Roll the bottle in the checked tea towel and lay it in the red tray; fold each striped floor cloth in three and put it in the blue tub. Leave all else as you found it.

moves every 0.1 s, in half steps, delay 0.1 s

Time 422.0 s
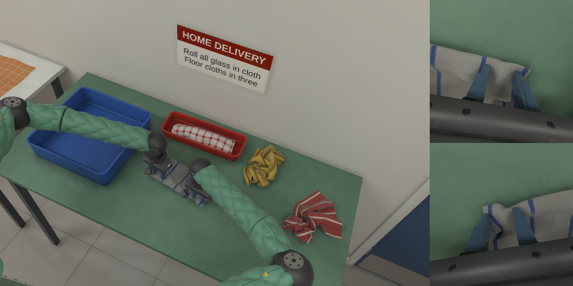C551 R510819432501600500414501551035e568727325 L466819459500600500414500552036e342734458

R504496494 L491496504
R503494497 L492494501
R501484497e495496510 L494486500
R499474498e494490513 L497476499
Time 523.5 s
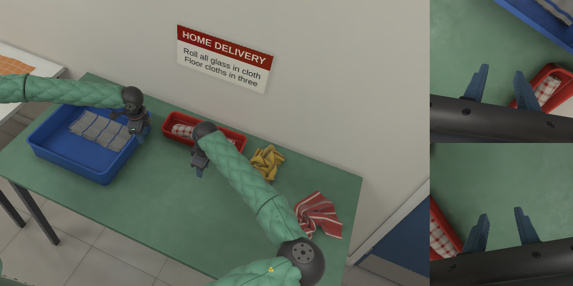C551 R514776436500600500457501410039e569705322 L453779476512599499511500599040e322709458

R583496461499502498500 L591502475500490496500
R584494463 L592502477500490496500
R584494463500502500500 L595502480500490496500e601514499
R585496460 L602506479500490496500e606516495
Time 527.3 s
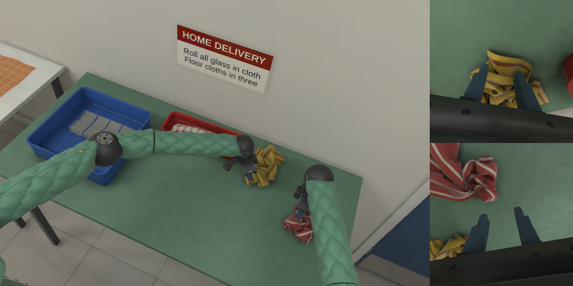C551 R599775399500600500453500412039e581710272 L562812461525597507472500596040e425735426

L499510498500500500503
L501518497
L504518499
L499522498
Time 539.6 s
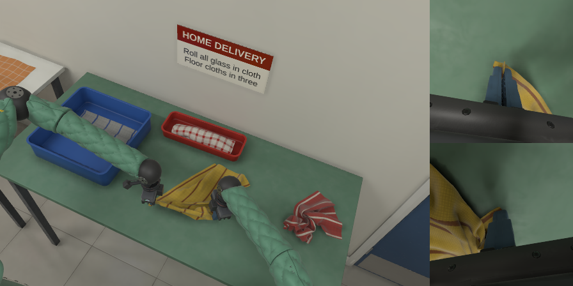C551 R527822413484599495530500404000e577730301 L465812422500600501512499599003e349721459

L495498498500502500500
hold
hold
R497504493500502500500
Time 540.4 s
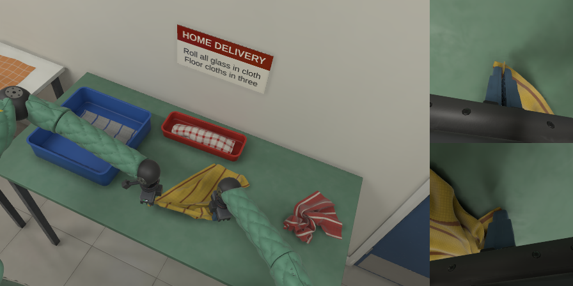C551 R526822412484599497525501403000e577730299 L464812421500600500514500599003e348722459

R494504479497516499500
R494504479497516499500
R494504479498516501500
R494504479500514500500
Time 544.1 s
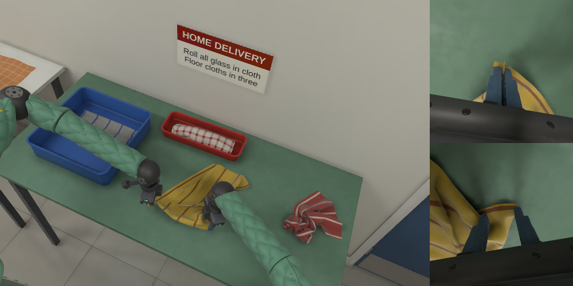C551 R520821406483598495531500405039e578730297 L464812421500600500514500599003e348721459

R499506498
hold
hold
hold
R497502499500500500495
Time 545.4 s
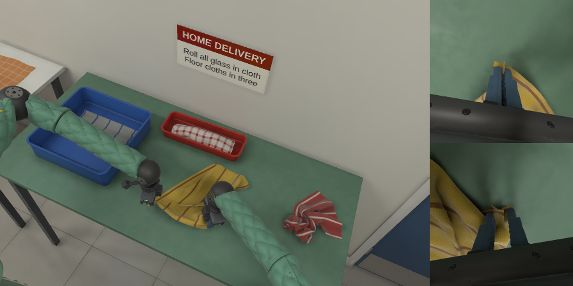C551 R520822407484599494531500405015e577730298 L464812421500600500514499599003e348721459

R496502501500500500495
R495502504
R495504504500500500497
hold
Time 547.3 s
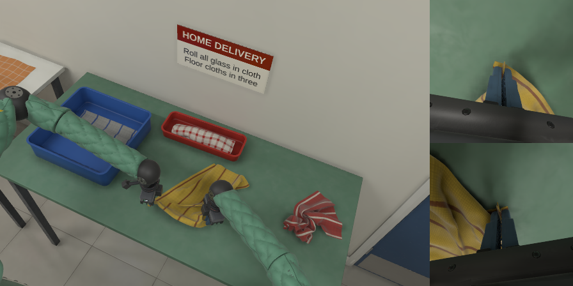C551 R520822408485599495529500404004e577731299 L464812422500600500514500599003e348721459

R501480504501528491500 L494486507500508500500
R502472506500532489500 L493482509500508500500
R505464507500534489500 L494476513500508500500
R506462509500534489500 L498472516500508500500
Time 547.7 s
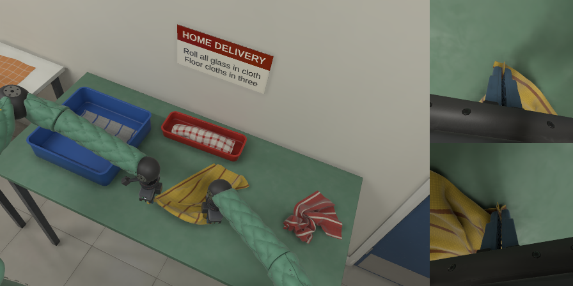C551 R521818409490599498509499400004e577728299 L463810423500600500519500598003e346720459

R506462509500534489500 L498470518500508500500
R506460510500532489500 L498468518500508500500
R508456510500530489500 L498464518500508500500
R506454510501526491500e496478523 L497462520501506502500e504482500
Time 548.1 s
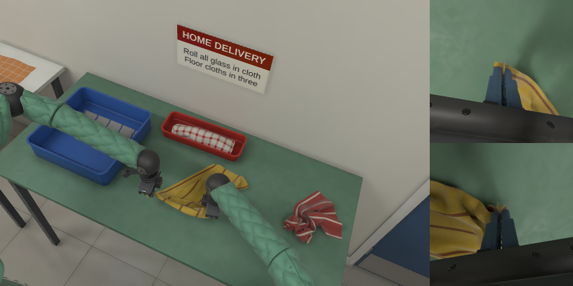C551 R522810411496600500484499401004e577724300 L463804427501600500525500597003e345717459

R505448513500518494500 L499454526501506502500e500476500
R507438519499510498500 L502444532501506502500e502476499
R508432520499506498500 L503434535500506500500e497474499
R510426524499506498500 L505426539502506499500
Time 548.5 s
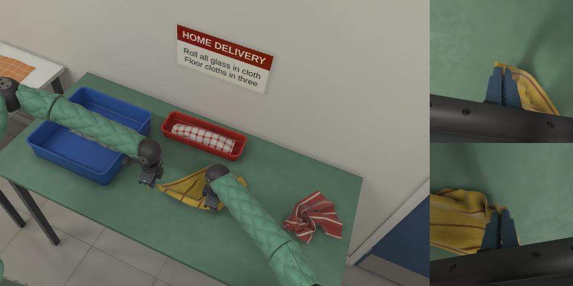C551 R524800414500600500470500405004e577719302 L464795432500600500529500596003e343712459

R508424527499506498500 L504420543501506502500
R509420529499506498500 L506418547501506502500
R510420531499506498500 L506416547501506502500e509468496
R511420532499506498500 L506418547501506502500e511466496
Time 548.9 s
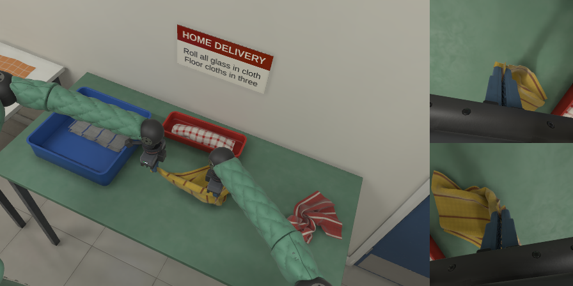C551 R526784420500600500466500406004e576713305 L467779441501600500534500594003e342705458

R512424532499504498500 L508420548503506501500
R512428532499504498500e486474536 L508428548503504501500
R513428533499504498500e483468539 L507426551501504502500
R515426537499504498500 L508424553501504502500
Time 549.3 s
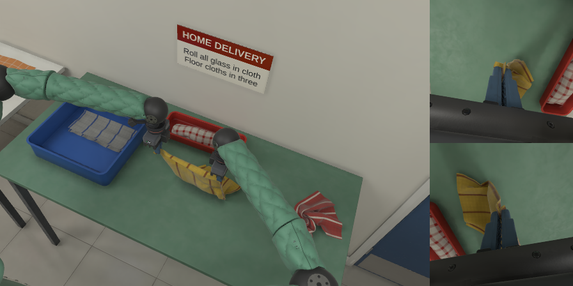C551 R528769427500600500462500407004e574707309 L470763451501600500538500593003e343697457

R515428539499504498500 L508426553501504502500
R516428541499504498500 L510426554503504501500e530478495
R516430541499504498500 L510430554503504501500e532478494
R516430541499504496500 L509428555501504502500e536476492
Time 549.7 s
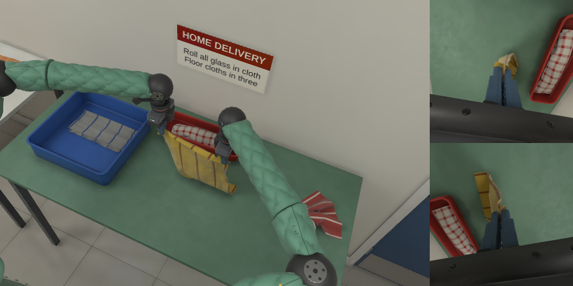C551 R531754436499600500459500409004e571700315 L473748462501600500541500591003e345692456

R515434539499504496500 L509432555501504502500
R509436539501504497500 L511436549502504499500
R509442539502504499500 L509442546502504499500
R508446536500504500500e472480548 L508446542502504499500
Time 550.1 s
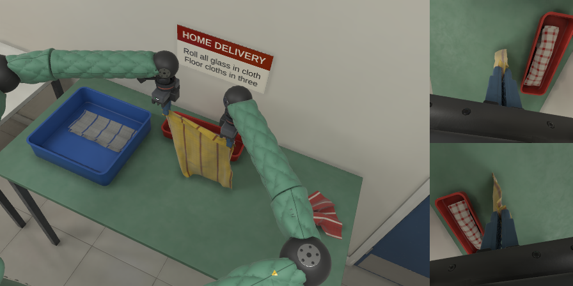C551 R534740445500600500456500410004e567694322 L476734474500600500544500590003e350686454

R505454530 L508454536
R505456528501502497500 L504456533500502500500
R505458528 L504460533
R502462527500502500500 L504464531e542490492
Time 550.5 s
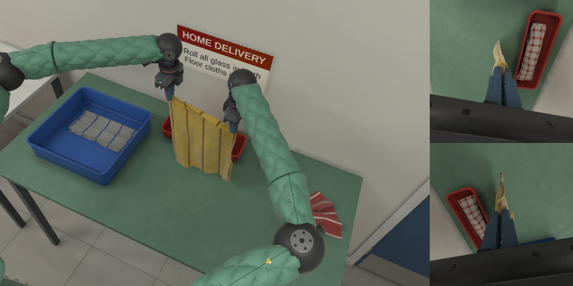C551 R536730453500600500455500411004e563690329 L479724482500600500545500589003e355683453

R502470523 L501468525503502501500e540492493
R501474519 L502472521e536500494
R500480511501502497500 L501484513
R498488505 L498490507
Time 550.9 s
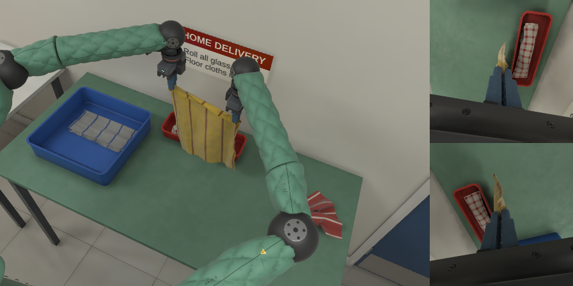C551 R537724458500600500454500411004e559687334 L480718488500600500546500589003e358679452

L496494501
R498496501
hold
hold
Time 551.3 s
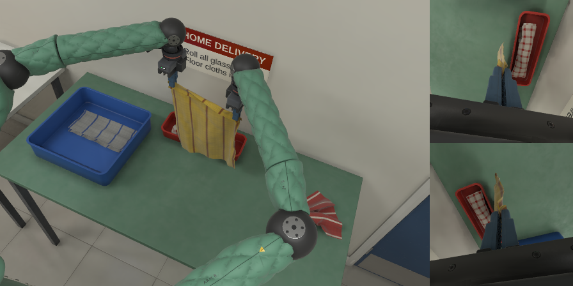C551 R538723459500600500453501412004e559686334 L480717489500600501546499589003e359679451

hold
hold
hold
hold
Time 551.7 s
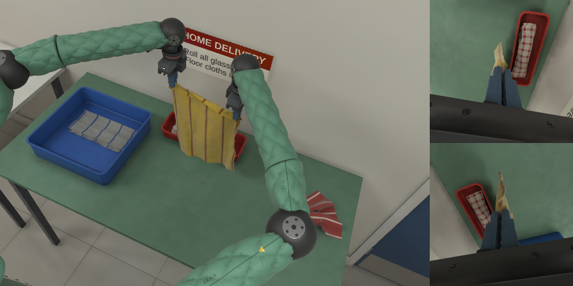C551 R538723459500600500453501412004e559686334 L481717489500600501546500589003e359679451

L496496500
hold
hold
hold
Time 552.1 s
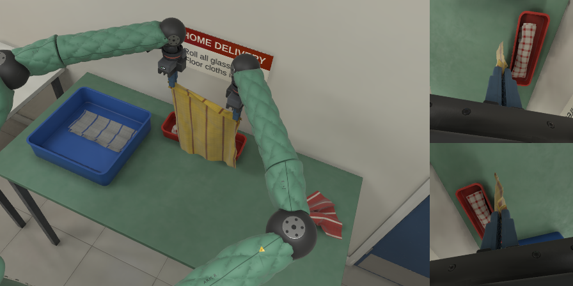C551 R538723459500600500453501412004e559686334 L480717489500600501546500589003e359679451

hold
hold
hold
hold
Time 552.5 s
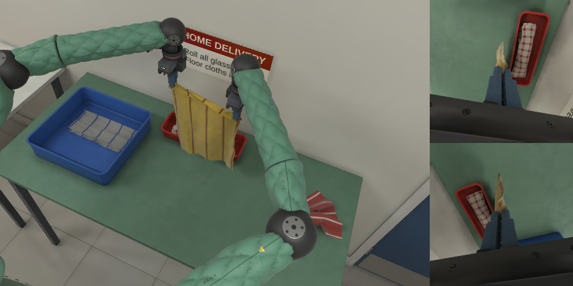C551 R538723459500600500453501412004e559686334 L481717489500600501546500589003e359679451

hold
hold
hold
hold
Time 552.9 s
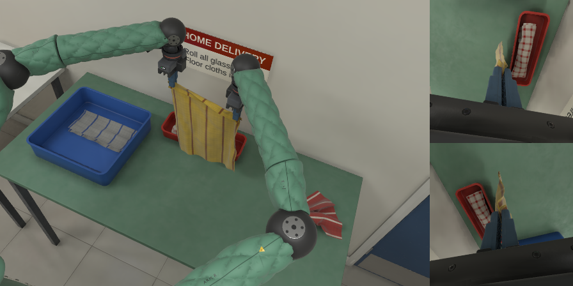C551 R538723459500600500453501412004e559686334 L480717489500600501546500589003e359679451

hold
hold
hold
hold
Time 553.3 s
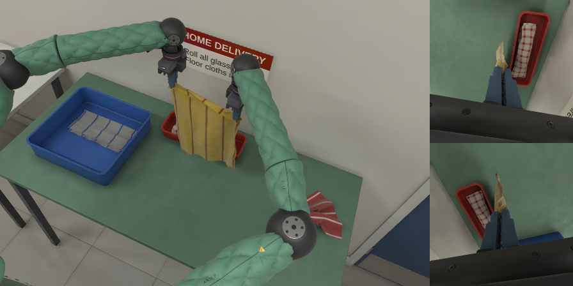C551 R538723459500600500453501412004e559686334 L480717489500600501546500589003e359679451

hold
hold
hold
hold
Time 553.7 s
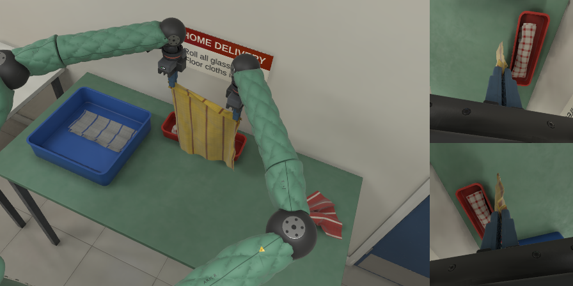C551 R538723459500600500453501412004e559686334 L480717489500600501546500589003e359679451

hold
hold
hold
hold
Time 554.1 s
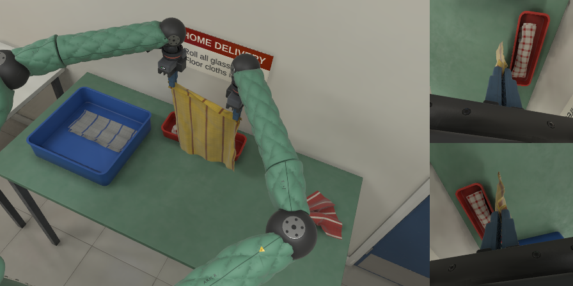C551 R538723459500600500453501412004e559686334 L480717489500600501546500589003e359679451

hold
hold
hold
hold
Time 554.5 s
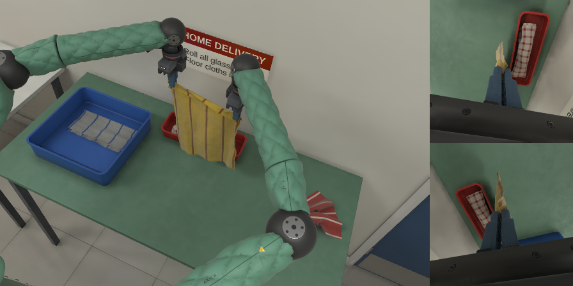C551 R538723459500600500453501412004e559686334 L480717489500600501546500589003e359679451

hold
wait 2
R496502500 L496500500
R496508501 L494504502
R496520506 L496512506
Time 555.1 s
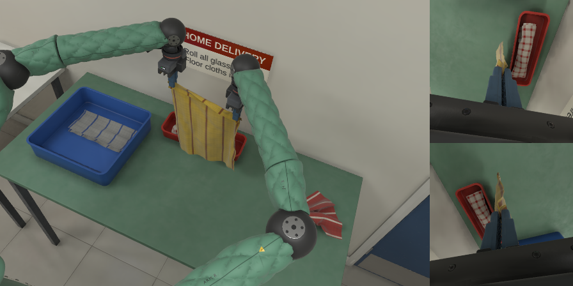C551 R537724459500600500453501412004e559686334 L480717489500600501546500589003e359679451

R495528510 L495518510
R494536511 L494522511
R493538509e488522529 L493524509
R493536505e489520526 L493524505
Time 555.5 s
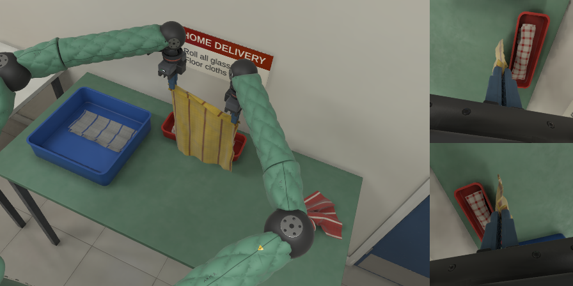C551 R537731462500600500453500412004e559690336 L480722492500600500546500589003e359682452

R494534500e492524523 L492524501
R495530498e492526524 L493524498
R494530496e493524520 L492524497
R491526488 L490522491
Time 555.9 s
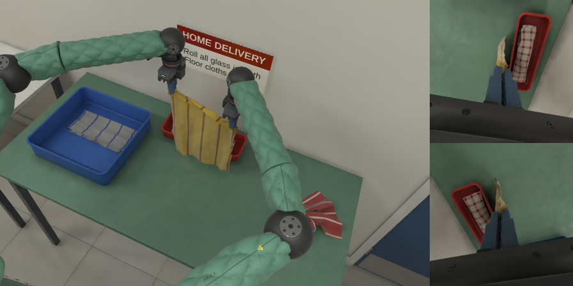C551 R536739462500600500453500412004e559693337 L480728492500600501546500589003e358685453

R487524479 L486522482
R485520472 L483520472e495516504
R482522466 L480520467e493516505
R482522464 L480522465e491522506
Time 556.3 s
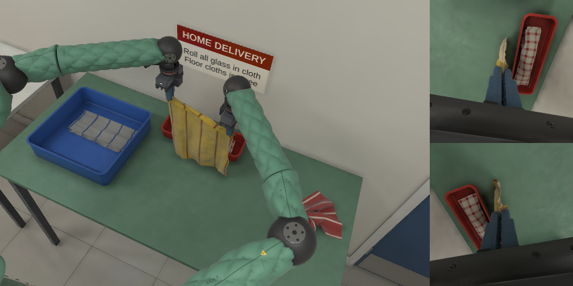C551 R534744458501600501453501412004e561695334 L477734488500600501546499589003e354687454

R482528464 L478528466e491524506
R482530464 L478530466e491524506
R479530463 L477530464e490524506
R478532459 L476534460e485524506
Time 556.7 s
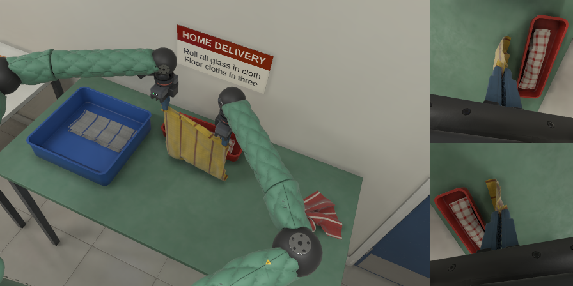C551 R530751451500600501453501412004e565698329 L474740481500600501546499589003e349689455

R479536457 L475534458e490526506
R476540456 L475536458e490528506
R476540456 L475540458e491526506
R475544454 L474544456e491528506
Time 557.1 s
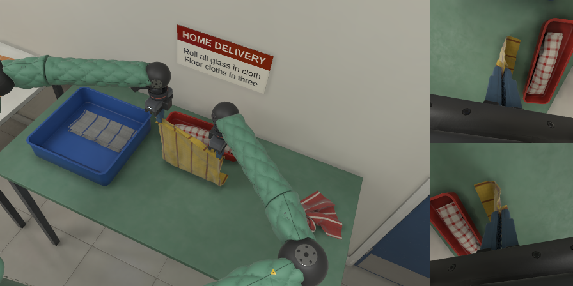C551 R525759442500600501453501412004e568701323 L469748472500600501546499589003e343692456

R475546454 L474546456e487530505
R475550452 L474548455e487530505
R474552450 L473550453e487530505
R475550452 L471548453e487532505
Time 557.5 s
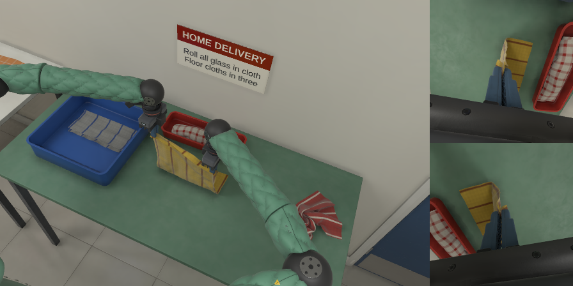C551 R520770433500600501453501412004e571705317 L464759463500600501546499589003e338696457

R474550450 L473552453e489530504
R474552450 L473552453
R476552451 L473550453
R475552452 L470552452
